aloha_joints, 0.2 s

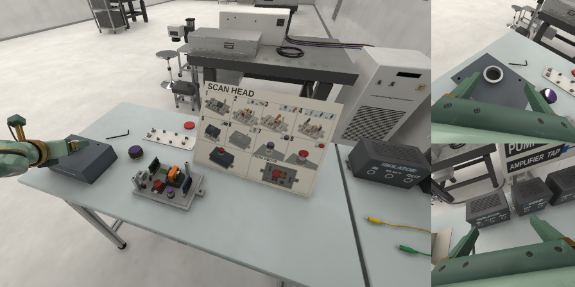R joints 77 106 -84 119 58 -46 -111, 431 -566 188, 72 -26 -65, -34 -94 0, 110. L joints 29 84 -42 107 37 -43 -100, 530 513 123, 79 19 -58, 23 -97 0, 95. Torso joints 351. Base. Camera 143 6 532, 72 5 -69, 7 -100 0
[0.504, 1.468, -0.732, 1.871, 0.648, -0.744, -1.752, 0.86, 1.342, 1.857, -1.474, 2.086, 1.020, -0.799, -1.930, 1.00, 0.351, 0.000, 0.000, 0.000]

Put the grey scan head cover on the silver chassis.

[0.515, 1.454, -0.736, 1.793, 0.673, -0.693, -1.816, 0.86, 1.342, 1.857, -1.474, 2.085, 1.020, -0.799, -1.929, 1.00, 0.351, 0.000, 0.000, 0.000]
